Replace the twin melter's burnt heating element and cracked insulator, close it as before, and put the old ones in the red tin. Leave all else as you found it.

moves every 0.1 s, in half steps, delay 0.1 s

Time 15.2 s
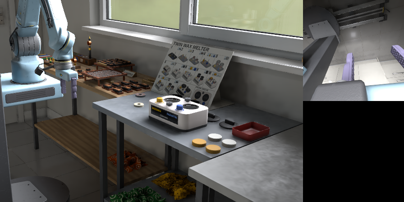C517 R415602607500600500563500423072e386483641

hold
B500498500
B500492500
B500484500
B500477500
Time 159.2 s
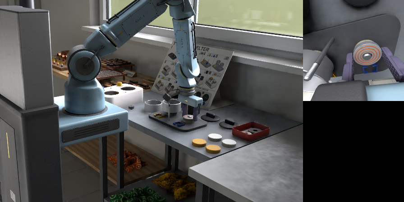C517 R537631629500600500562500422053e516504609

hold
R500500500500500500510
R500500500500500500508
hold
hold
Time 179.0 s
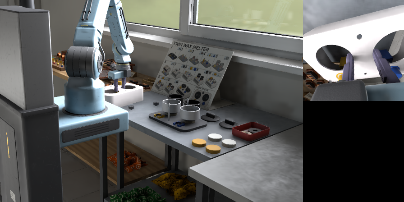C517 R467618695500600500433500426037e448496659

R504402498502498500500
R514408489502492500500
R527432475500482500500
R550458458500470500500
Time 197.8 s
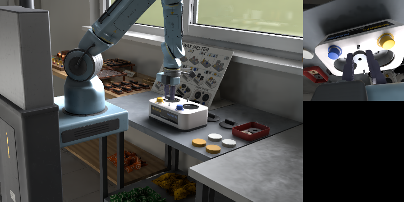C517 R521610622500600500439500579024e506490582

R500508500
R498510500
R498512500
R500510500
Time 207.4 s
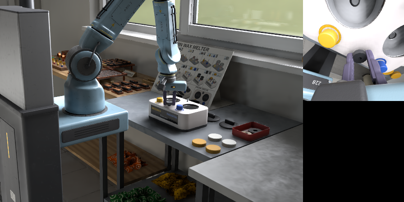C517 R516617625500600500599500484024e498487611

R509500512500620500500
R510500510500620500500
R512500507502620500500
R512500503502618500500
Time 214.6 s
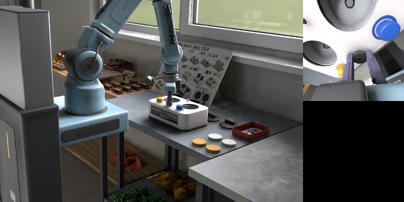C517 R520617627500600500485500401024e495488621

R510500494502620500500
R508500492500618500500
R506500490502620500500
R504500490502618500500
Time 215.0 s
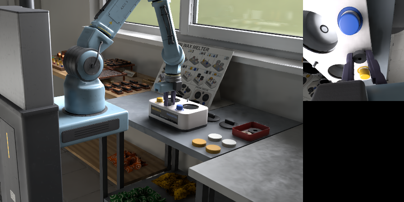C517 R522617626500600500413500451024e492490627

R499500488500618500500
R497500488500618502500
R496500490502618502500
R494502490502618500500
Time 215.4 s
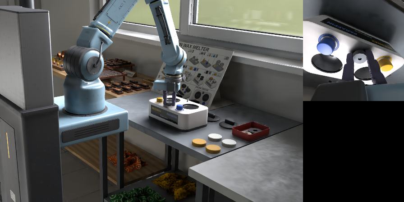C517 R522617623500600500407500537024e489492636

R492502492500620500500
R490502494500618502500
R490502496502620502500
R492502498500592500500
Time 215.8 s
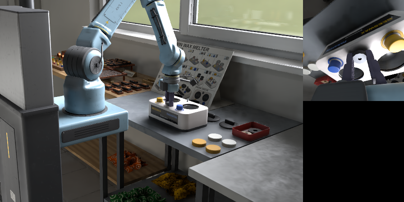C517 R520617621500600500471500596024e484496646

R496502500500544500500
hold
R502500500500500500500
hold
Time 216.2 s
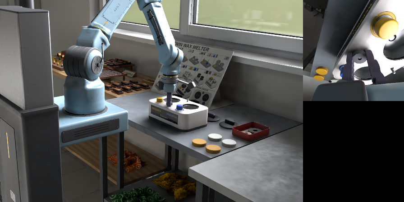C517 R519617621500600500514500599024e481499651

hold
R502502498500498500510
R502502498500490500500
R506502496500448500500
R510500498500404500500
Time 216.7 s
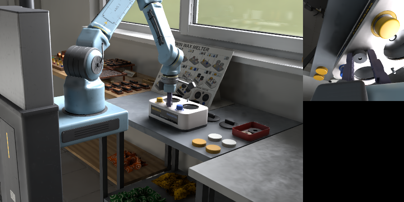C517 R519617621500600500511500599034e482499650

R514498499500382500500e528474447
R514498505500380500500e526476447
R514500509500380498500e524480453
R511500514500382498500e520484459
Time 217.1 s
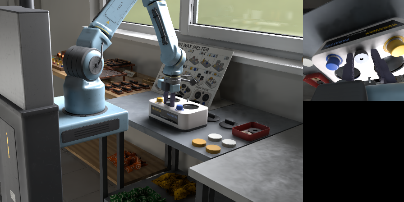C517 R522617621500600500437500577034e487494640

R507500516500380500500e518486461
R503500516500382500500e516488463
R499500516500382500500e514488465
R495498516498380500500e512490467
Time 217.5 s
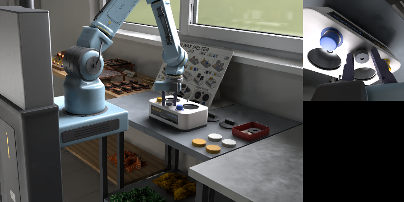C517 R523617625500600500401500488034e492491630

R491500514498382498500e511492469
R489500513500382500500e511492471
R486500509500382500500e509494474
R486500507500382500500
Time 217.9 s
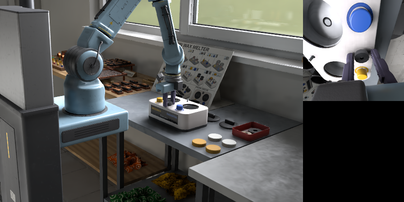C517 R522617627500600500438500421034e493489625

R482500503500382500500
R484500499500382500500
R486500495500382498500
R486500491500382498500
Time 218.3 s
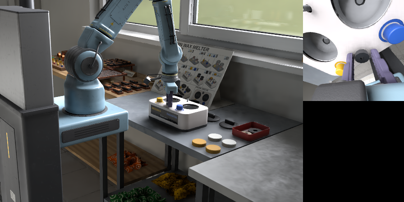C517 R518617628500600500533500406034e496488618

R485500489498382500500
R489500486498380500500
R493500484500380500500
R497500484500382500500
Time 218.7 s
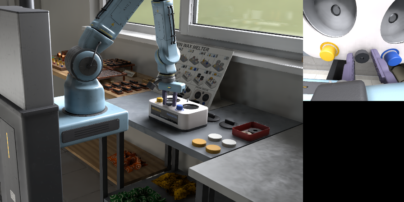C517 R515617626500600500590500457034e497487614

R501500484500384500500
R505500484500384500500
R509500484500380500500
R511500487500382500500
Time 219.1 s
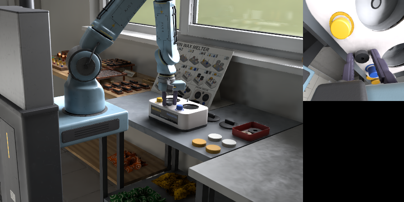C517 R516617623500600500590500543034e500488606

R514500491500384500500
R514500493500386500500
R514500497500390500500
R514500501500392500484
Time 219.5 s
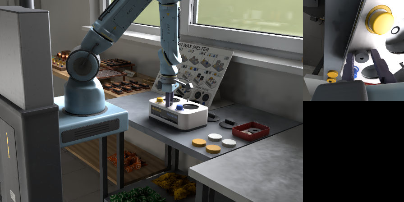C517 R518617621500600500524500597034e505489596

R510500504500422500500
R504500506502468500500
R500500504
hold
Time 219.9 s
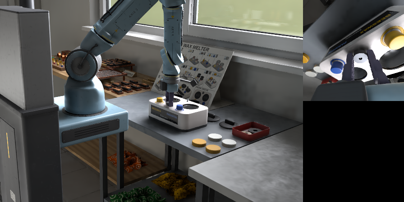C517 R520617621500600500470500595026e508492590

hold
R494500500500546500500
R490500500500590500490
R488502503500608500500
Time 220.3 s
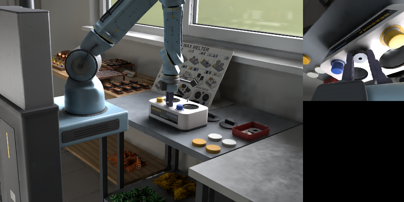C517 R520617621500600500482500598026e507491592

R488500505500610500500
R490502506500614500500
R490502508500612500500
R492502510502612500500
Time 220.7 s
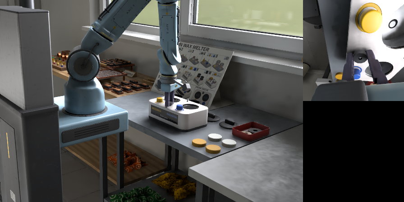C517 R517617622500600500560500580026e503489601

R495502512502614500500
R499502512500612500500
R501500512500614500500
R503500512500612500500
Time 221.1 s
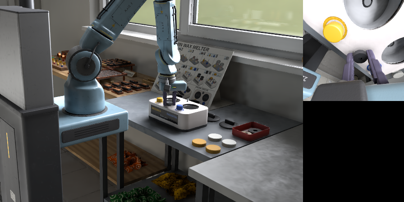C517 R516617624500600500600500498026e499488611

R505502512502614500500
R506502510502612500500
R508502508500610502500
R510502506500610502500
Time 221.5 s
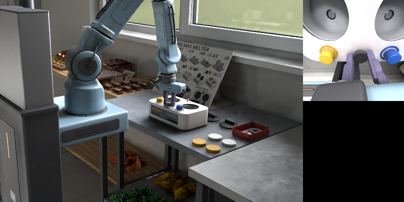C517 R517617627501600500565500424026e496488616

R510502504502612502500
R512502501502614500500
R510502498502612500500
R510502496502612502500
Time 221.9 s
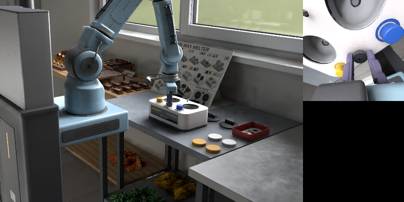C517 R519617627500600500496500400026e495488620

R510502494502610502500
R508502492502610500500
R506502490500612500500
R504502490500612500500
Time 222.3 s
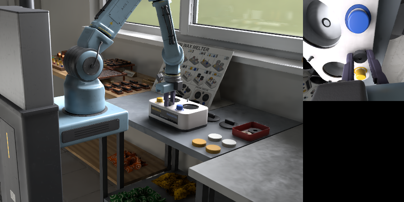C517 R522617626500600500423500436026e493489625

R501502488502610500500
R500502490502592500500
R498502494500568500500
R498502494500556500500
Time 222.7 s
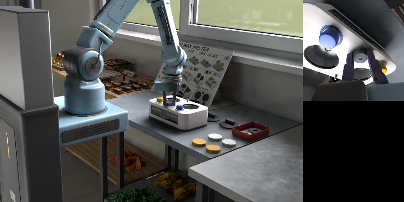C517 R522617624500600500401500515026e490491633

R498502496500554500500
R496502496500554502500
R496502496502554502500
R496502496502554500500
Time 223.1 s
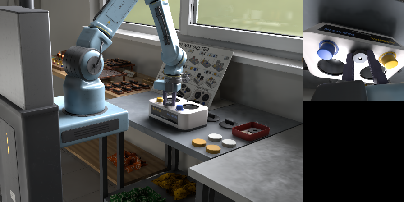C517 R522617622500600500413501549026e489492636

R496502496500554500500
R496502498500542502500
R496502498500528502500
R496502498500520500500
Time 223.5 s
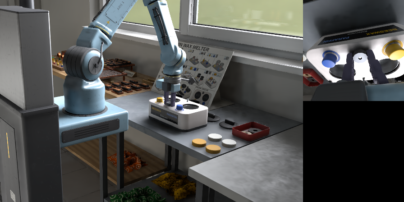C517 R521617622500600500437500577026e487494640

R496502498500518500500
R498502500500516500500
R498502500500518500500
R496502498500532500500
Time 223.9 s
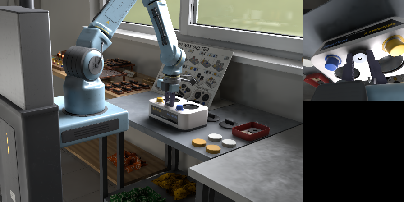C517 R521617621500600500449500586025e486495641

R494502498500546502500
R494502498500552502500
R500500500500500500500
hold
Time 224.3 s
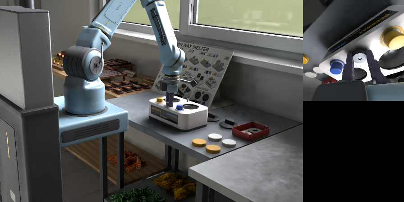C517 R520617621500600500476500597024e485496645

hold
hold
hold
R500500500500498500510
R500500500500498500508
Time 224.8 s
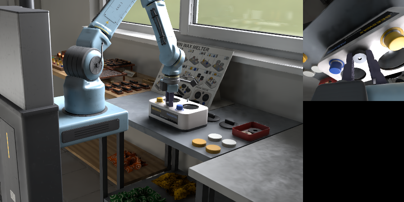C517 R520617621500600500468500595024e485496644

hold
R500498500
R500494500
R500480498
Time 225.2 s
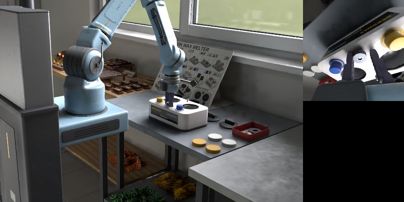C517 R520617621500600500467500594032e485496643

R500462500500494500500
R497448516500472500503
R492446536500446500500
R485468557498418500500
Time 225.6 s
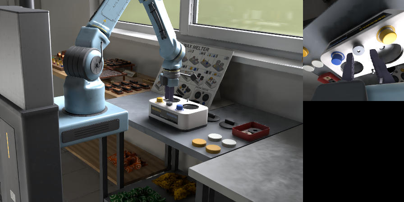C517 R520608624500600500454500589035e476488640

R481498569498400500500
R482516577500390500500
R482520579500386500500
R482520579500386500500
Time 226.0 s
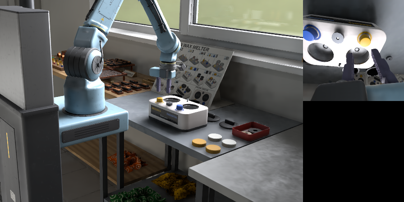C517 R516608638500600500405500533035e473487641

R480522579500388500500
R480522577502386500500
R480522577500388500500
R482522577500390500500
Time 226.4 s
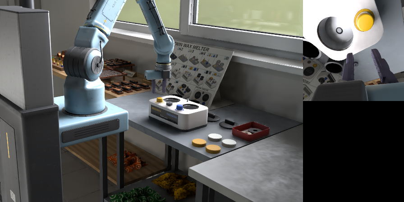C517 R513612653500600500409500459035e475489642

R480522577500390500500
R481528575500390500500
R480534577502388500500
R480538577502388500500
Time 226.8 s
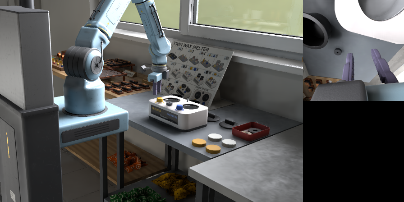C517 R508618672500600499481499402035e479496649

R481536573500392498500
R483532565500406498500
R486524551500426500500
R493514528500458500500
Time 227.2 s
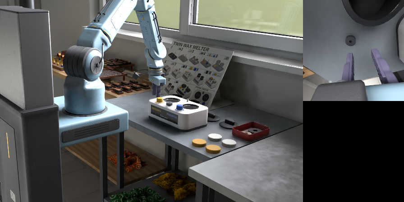C517 R505625686500600500548500412035e481503654

hold
hold
hold
R504526500
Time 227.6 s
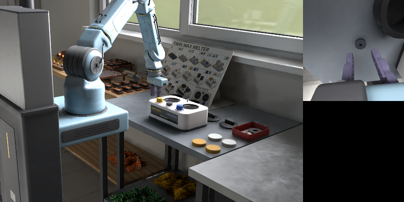C517 R504627690500600500563499423035e482505656

R508548500502502500500
R506550500
R502534498
R502516498
